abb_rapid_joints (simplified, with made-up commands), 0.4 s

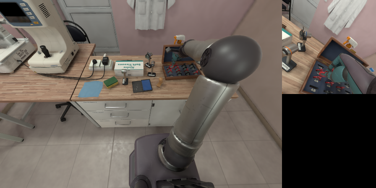R joints 21 24 6 91 15 25 -23, 631 -122 121, 8 1 -100, 99 -8 8, 0, tips 15 42 125, 16 54 126, 6 44 68, -10 40 61, -21 40 55. Torso joints 480. Base. Head -3 54. Camera 14 149 606, 58 -3 -81, -5 -100 0
MoveAbsJ [20.8,23.8,5.6,91.3,14.9,24.7,-22.6], v10, fine, tool0;
g_MoveTo 0.0;
Set_thumb [15.0,41.7,125.0];
Set_index [16.4,54.3,126.3];
Set_middle [6.5,43.7,67.6];
Set_ring [-10.0,40.1,61.0];
Set_little [-21.0,39.6,54.9];
Set_torso [480.1];
Set_base [0.0,0.0,0.0];
Set_head [-3.0,54.4];

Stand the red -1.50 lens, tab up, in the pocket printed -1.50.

MoveAbsJ [16.0,33.5,2.8,79.8,11.6,25.7,-17.9], v150, fine, tool0;
Set_thumb [16.2,49.0,122.9];
Set_index [17.5,45.2,123.3];
Set_middle [6.4,43.7,65.9];
Set_ring [-10.0,40.9,59.8];
Set_little [-20.8,40.4,53.8];
Set_base [0.1,-0.1,0.0];
